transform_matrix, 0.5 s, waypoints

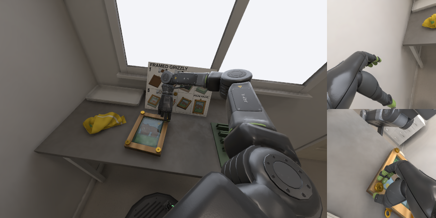R 424 -342 49, 1 1 -100, -75 66 0, 32, tips 15 23 125, 23 70 126, 6 70 126, -10 40 66, -22 39 59. L 298 406 348, 0 0 -100, -100 0 0, 96, tips 15 12 123, 21 -106 124, 4 -106 125, -13 -107 122, -28 -104 102. Base. Head -36 41. Camera 109 -50 542, 55 -45 -71, -59 -81 6
right matrix: -0.661 -0.750 0.010 0.424 -0.750 0.661 0.008 -0.342 -0.013 -0.002 -1.000 0.049; gripper: 0.032; thumb: 0.015 0.023 0.125; index: 0.023 0.070 0.126; middle: 0.006 0.070 0.126; ring: -0.010 0.040 0.066; little: -0.022 0.039 0.059
left matrix: 0.000 -1.000 0.000 0.298 -1.000 0.000 0.000 0.406 0.000 0.000 -1.000 0.348; gripper: 0.096; thumb: 0.015 0.012 0.123; index: 0.021 -0.106 0.124; middle: 0.004 -0.106 0.125; ring: -0.013 -0.107 0.122; little: -0.028 -0.104 0.102
base: 0.000 0.000 0.000
head: -0.630 0.707

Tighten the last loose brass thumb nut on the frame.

right matrix: 0.456 -0.890 0.004 0.424 -0.890 -0.456 0.002 -0.341 0.000 -0.005 -1.000 0.049; ring: -0.010 0.040 0.065
left matrix: 0.000 -1.000 0.000 0.298 -1.000 0.000 -0.001 0.407 0.001 0.000 -1.000 0.348
